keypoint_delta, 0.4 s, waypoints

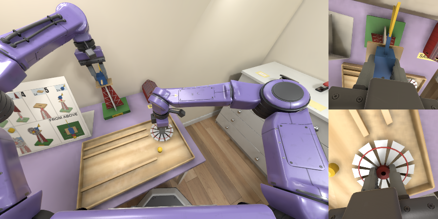R -13 486 301, 0 100 0, -14 0 99, 25. L -303 286 468, 1 100 0, 91 0 42, 33. Base. Camera 516, 0 74 67, 100 0 0

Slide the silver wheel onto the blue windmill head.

R500466500496500525504500476 L501501500489500496507499504 B500500500
